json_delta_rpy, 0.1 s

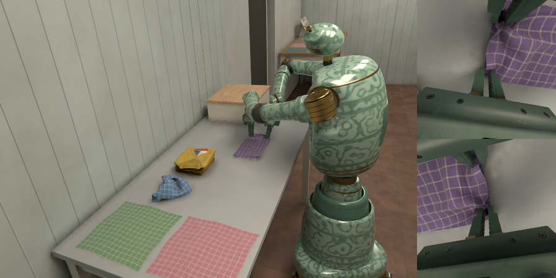R 405 -131 795, 22 6 -97, 2 -100 -6, 10. L 501 -133 794, 1 3 -100, 2 100 4, 10. Base. Camera -48 1391 1558, 43 -79 -43, -90 -44 -9

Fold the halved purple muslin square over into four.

{"right": {"position": {"x": 0.0, "y": 1.3, "z": 0.1}, "grip": 0.06}, "left": {"position": {"x": 0.0, "y": 1.2, "z": 0.0}, "grip": 0.07}}
